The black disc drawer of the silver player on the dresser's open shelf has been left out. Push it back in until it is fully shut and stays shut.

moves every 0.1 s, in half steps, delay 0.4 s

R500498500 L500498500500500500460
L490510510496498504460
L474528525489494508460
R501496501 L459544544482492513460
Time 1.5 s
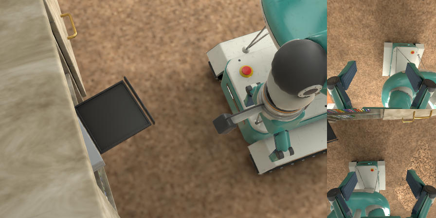C567 R464672418500600500465500594096e527634446 L543679312500600500465500594096e611613333

L449558556479490518460
L444566560477490522460
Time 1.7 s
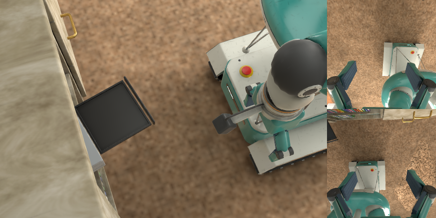C567 R464672418500600500465500594096e527634446 L542680313499600499464500593090e611613334

L443568562480490525460
L443568562481492527465
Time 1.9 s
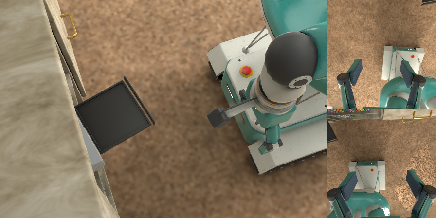C567 R464672418500600500465500594096e527634446 L537685317495600492461505592064e609612335

L444568563483494528500
L443566565486494528500
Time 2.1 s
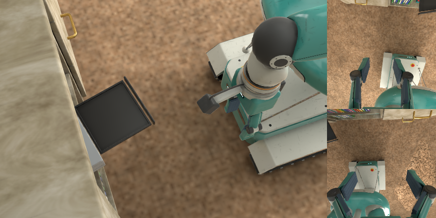C567 R464672418500600500465500594096e527634446 L530695325486597481456511589028e606612337

L442566566488496528500
L440566565488496531500
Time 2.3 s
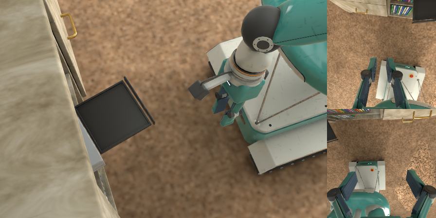C567 R464672418500600500465500594096e527634446 L525701330480595476453512587006e601613339

L442566563488498531500
L442564563490498532500
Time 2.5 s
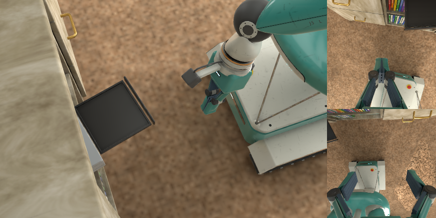C567 R464672418500600500465500594096e527634446 L517710339469590468449512585000e593614342

L442564560491500537500
L453554552494502534500
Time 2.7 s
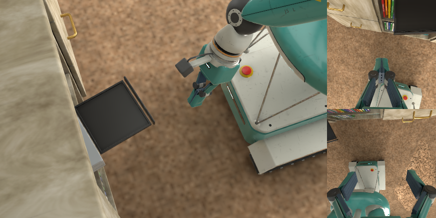C567 R464672418500600500465500594096e527634446 L512716344462586465447511584000e584618346

L467540538497502528500
L480520522498502518500
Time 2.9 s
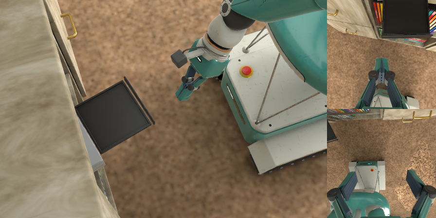C567 R464672418500600500465500594096e527634446 L504725352451577460445508583000e575622351

L491506508
hold
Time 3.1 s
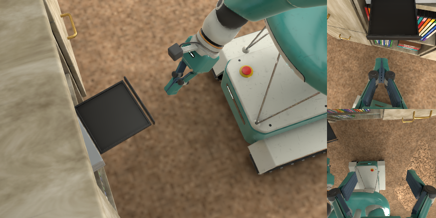C567 R464672418500600500465500594096e527634446 L500731358442571459445503584000e567628357

hold
hold
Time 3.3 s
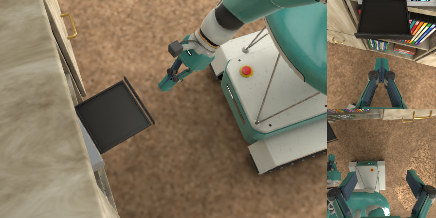C567 R464672418500600500465500594096e527634446 L498733360438567459445501584000e563632359

hold
L501494499
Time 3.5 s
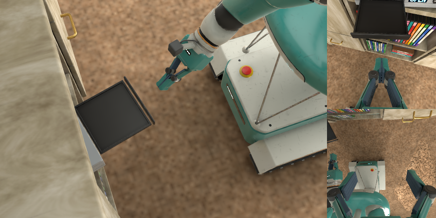C567 R464672418500600500465500594096e527634446 L498733360438567459446500584000e562632359

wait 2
L499498499
L483500489
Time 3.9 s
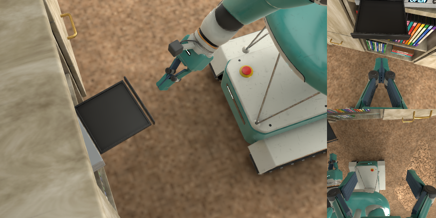C567 R464672418500600500465500594096e527634446 L498733359438567459446500584000e563632359

L466502477501498501500
L459502473
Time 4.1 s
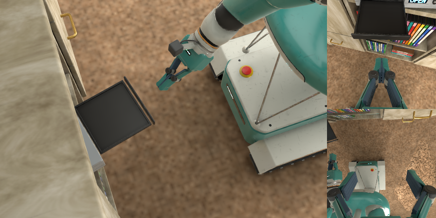C567 R464672418500600500465500594096e527634446 L498732359438567459446500584000e563632359

L458500471
L459496473499500501500
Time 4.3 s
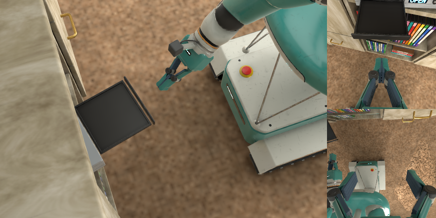C567 R464672418500600500465500594096e527634446 L496733358438567459446501584000e562633358

L458496471
L449496466
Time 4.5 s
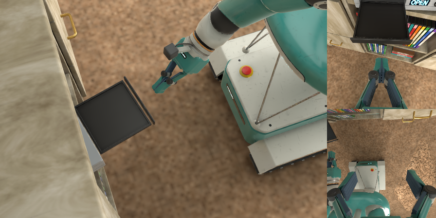C567 R464672418500600500465500594096e527634446 L492733355438567459445500583000e561634356

L441496460
L437496459
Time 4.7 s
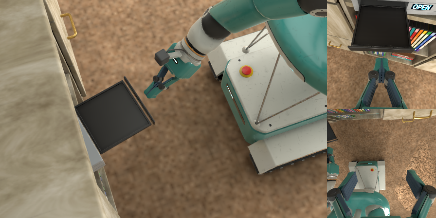C567 R464672418500600500465500594096e527634446 L487733352438567459445500583000e560636354

L437496459
L437496456
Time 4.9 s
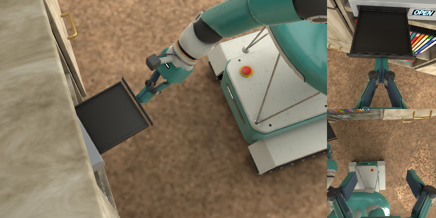C567 R464672418500600500465500594096e527634446 L483733350438567459445500583000e558639353

L440496459
L449496466
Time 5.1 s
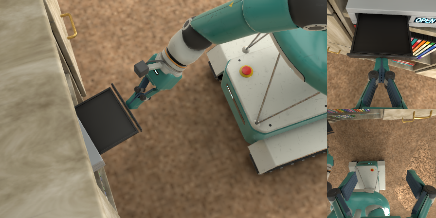C567 R464672418500600500465500594096e527634446 L476733345438567459445500583000e557642351

L461496474
L475496483
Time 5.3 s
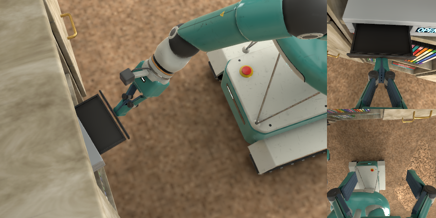C567 R464672418500600500465500594096e527634446 L469733340438567459445500583000e555645349

L483496489
hold
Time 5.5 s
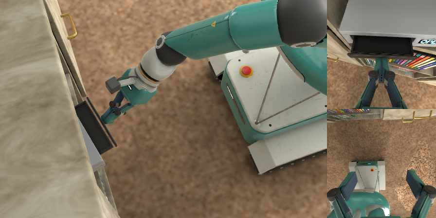C567 R464672418500600500465500594096e527634446 L462733335438567459445500583000e553649348

hold
hold
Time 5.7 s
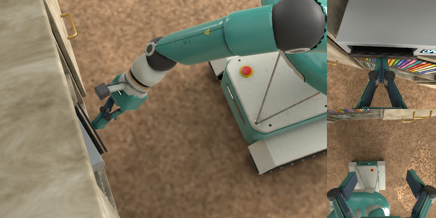C567 R464672418500600500465500594096e527634446 L459733333438567459445500583000e552651347

L518496513499500501540
L544496530500500500540
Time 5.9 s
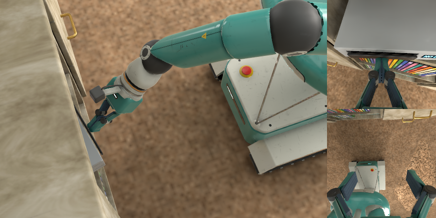C567 R464672418500600500465500594096e527634446 L458733333438567459445500583000e551652347

L568496546500500500540
L579496552500500500540
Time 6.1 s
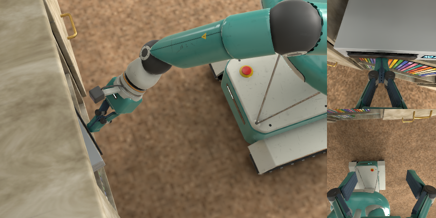C567 R464672418500600500465500594096e527634446 L458733333438567459445500583000e551652347

L583498556500500500540
L580498553500498500540
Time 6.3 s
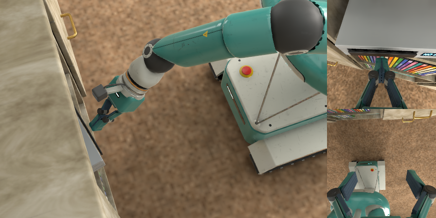C567 R464672418500600500465500594096e527634446 L462733336438567459445500583003e553649348

L565498543500500500540
L546498530500500500540
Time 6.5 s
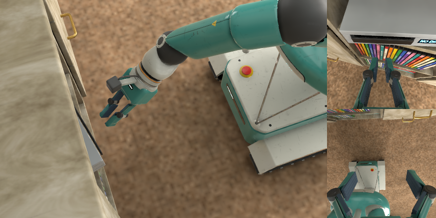C567 R464672418500600500465500594096e527634446 L471733341438567459445500583028e556644350

L525500517501500499539
hold
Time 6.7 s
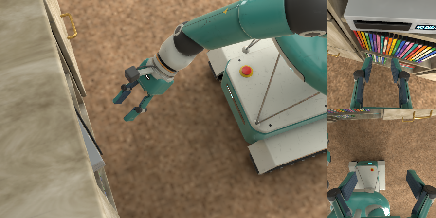C567 R464672418500600500465500594096e527634446 L481733348437566459445500583051e558639352

L503498500
hold
